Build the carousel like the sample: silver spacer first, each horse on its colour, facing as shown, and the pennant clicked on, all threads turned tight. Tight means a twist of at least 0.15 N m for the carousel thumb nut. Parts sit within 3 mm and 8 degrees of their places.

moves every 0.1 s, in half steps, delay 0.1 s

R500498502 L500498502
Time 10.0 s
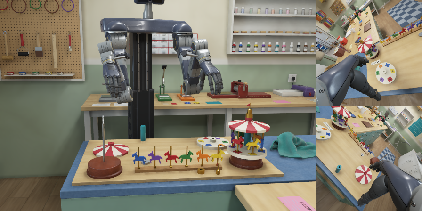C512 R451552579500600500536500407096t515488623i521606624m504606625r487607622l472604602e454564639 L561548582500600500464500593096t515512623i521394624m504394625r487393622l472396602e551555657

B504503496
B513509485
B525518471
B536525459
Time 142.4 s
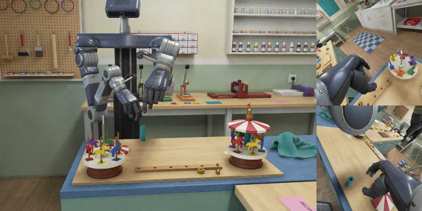C512 R475579571515599507559497419041t515519624i524575625m506575625r490541566l479539559e419588625 L492550493483598504525500597030t515485624i515422625m506456575r491460566l479461559e508543579

R539526535 L498500502
R522528522
R509528511
R500518504
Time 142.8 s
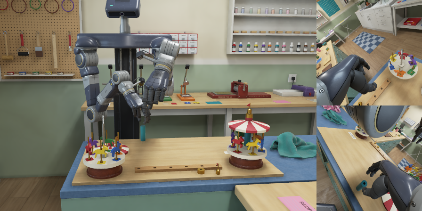C512 R483585577516598508558497419041t515519624i524575625m506575625r490541566l479539559e416589629 L492550493483598504525500597030t515485624i515422625m506456575r491460566l479461559e508543579

hold
hold
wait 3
R498500500 L496496502
hold
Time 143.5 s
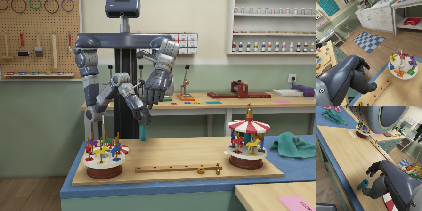C512 R483587577516598508558497419041t515519624i524575625m506575625r490541566l479539559e415589630 L492550493483598504525500597030t515485624i515422625m506456575r491460566l479461559e508543579

R498500502
hold
hold
R498512504
R496526504500502500500
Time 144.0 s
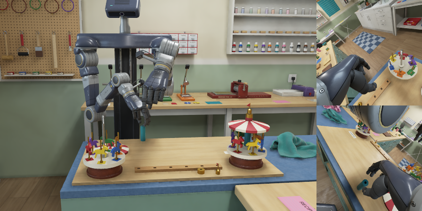C512 R483587577516598508558497419041t515519624i524575625m506575625r490541566l479539559e415589631 L491550493483598504525500597030t515485624i515422625m506456575r491460566l479461559e508543579

R496528504
R498522504
R500512502
R498504502
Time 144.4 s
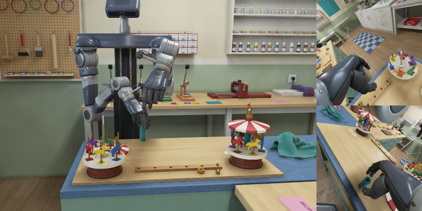C512 R483592577516598508557497418041t515519624i524575625m506575625r490541566l479539559e411590634 L491550493483598504525500597030t515485624i515422625m506456575r491460566l479461559e508543579

hold
hold
R500498502t500505500i500496500m500497500
Rt500506500i500495500m500496500
Ri500495500m500496500
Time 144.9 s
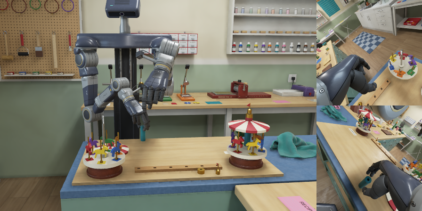C512 R483593577516598508557497418039t515520624i524574625m506574625r490541566l479539559e411590634 L491550492483598504525500597030t515485624i515422625m506456575r491460566l479461559e508543579

Rt500505500i500495500m500496500
Rt500504500i500495500m500496500
Rt500504500i500495500m500496500
Rt500504500i500495500m500496500
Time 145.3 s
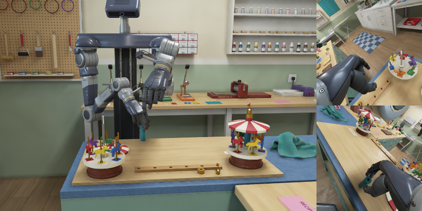C512 R483593577516598508557497418026t515527624i524567625m506569625r490541566l479539559e411590634 L491550492483598504525500597030t515485624i515422625m506456575r491460566l479461559e508543579

Rt500504500i500495500m500496500
Rt500504500i500495500m500496500
Rt500499500i499500500m500496501
Rt500502499i499498499m500501500
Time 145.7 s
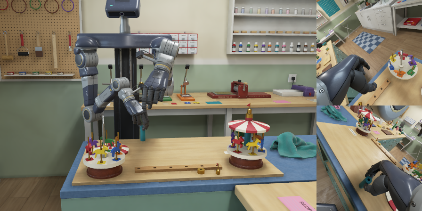C512 R483593577516598508557497418018t515530625i524562626m506564625r490541566l479539559e411590634 L491550493483598504525500597030t515485624i515422625m506456575r491460566l479461559e508543579

Rt501509498i499496499m500498499l500500499
Rt501515496i499493498m500496498r500500497l500500497
Rt502516496i499492498m500494498l501500497
Ri499491497m499493497r500500497
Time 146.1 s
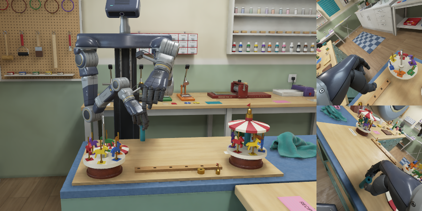C512 R483593577516598508557497418016t515532624i524562626m506564625r490541565l478539558e411590634 L491550492483598504525500597030t515485624i515422625m506456575r491460566l479461559e508543579

R500490502m499492497r500500497l501501498
R498480502t502514495i498491497l501501498
R498470498t502515495r500500497l500500498
R497462492r500500497l500500498
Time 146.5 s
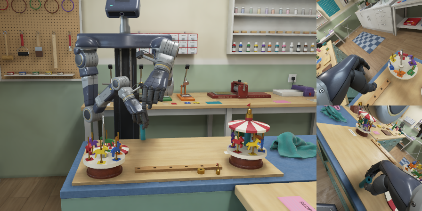C512 R483591577516598508557497418015t515532624i524561625m506563625r490541561l479540555e412590633 L491550493483598504525500597030t515485624i515422625m506456575r491460566l479461559e508543579

R492452481
R485442467r500501498l500501498e551486459
R480432450
R474428436t502516495i499491497r499501498l500501498
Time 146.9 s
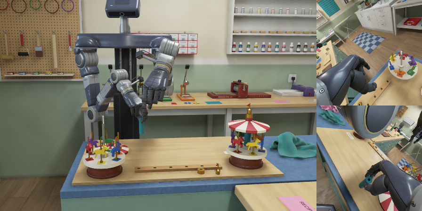C512 R481581572516598507557497418015t515532624i524561625m506563625r490541558l479540553e420588626 L491550493483598504525500597030t515485624i515422625m506456575r491460566l479461559e508543579

R469432424r499501499
R467438419
R466442415m500492497r500502499
R466446415
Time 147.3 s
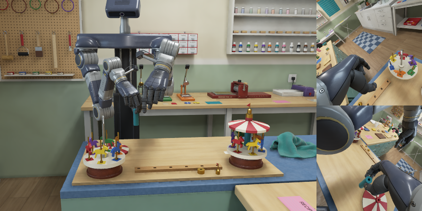C512 R476568559516598508557497418015t515532624i524561625m506563625r490542556l478541551e430580610 L491550492483598504525500597030t515485624i515422625m506456575r491460566l479461559e508543579

R466446415
R464446415
R464446415
R466448415
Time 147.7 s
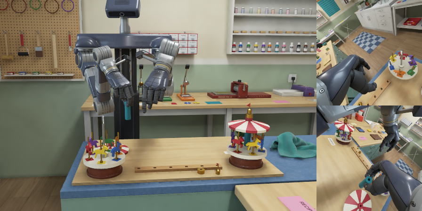C512 R468554537516598508558498418015t515532624i524561625m506563625r490543556l478541551e433568594 L491550492483598504525500597030t515485624i515422625m506456575r491460566l479461559e508543579

R466448415
R466448413
R466452411
R466456411498500500500
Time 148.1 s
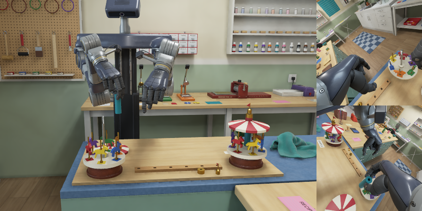C512 R460543517516598508558498418015t515532624i524561625m506563625r490543556l478541551e431553580 L491550492483598504525500597030t515485624i515422625m506456575r491460566l479461559e508543579

R468464414
R471474422
R479484442
R484494459
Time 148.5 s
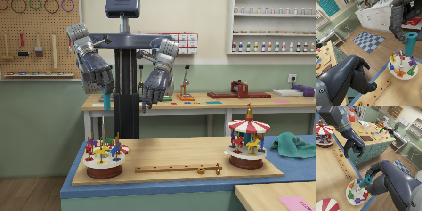C512 R453535497515598509558498419015t515532624i524561625m506563625r490543556l478541551e425536570 L491550492483598504525500597030t515485624i515422625m506456575r491460566l479461559e508543579

R492508479
R497518492
R500516500
hold
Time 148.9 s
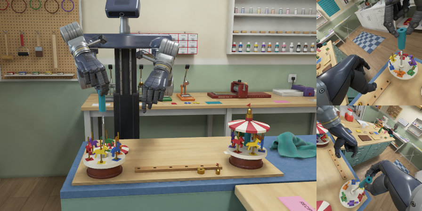C512 R451536491516598508558497419015t515532624i524561625m506563625r490543556l478541551e422533568 L491550492483598504525500597030t515485624i515422625m506456575r491460566l479461559e508543579

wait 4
R500498504
hold
hold
R500500504
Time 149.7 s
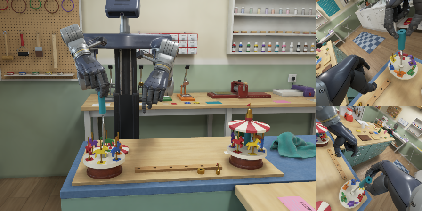C512 R451537491516598508558497418015t515532624i524561625m506563625r490543556l478541551e422533569 L491550492483598504525500597030t515485624i515422625m506456575r491460566l479461559e508543579

R501502506
R501506510498500502500
R503508510
R503510508
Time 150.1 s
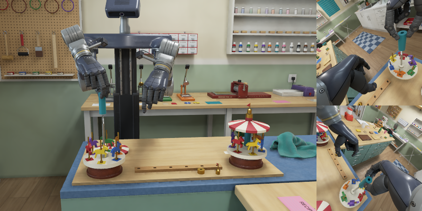C512 R451538492515599507558497418015t515532624i524561625m506563625r490543556l478541551e423535569 L491550492483598504525500597030t515485624i515422625m506456575r491460566l479461559e508543579

R500510504
R498510502
R498510502
R498514502
